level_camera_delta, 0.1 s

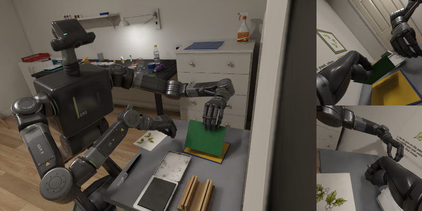R -14 510 724, 28 93 22, 89 -34 30, 0, tips 15 45 124, 21 53 126, 4 51 125, -12 51 122, -27 53 109. L 145 454 667, -34 77 -55, 42 64 64, 0, tips 16 -41 124, 21 -54 125, 4 -53 125, -13 -51 121, -28 -51 109. Base. Camera 562, -5 45 89, 99 12 0

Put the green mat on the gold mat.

Rt501508497i499494498m500498499r500501500l500500500 L500507500496503500500t501491497i500505498m500502499r500501499l500500500
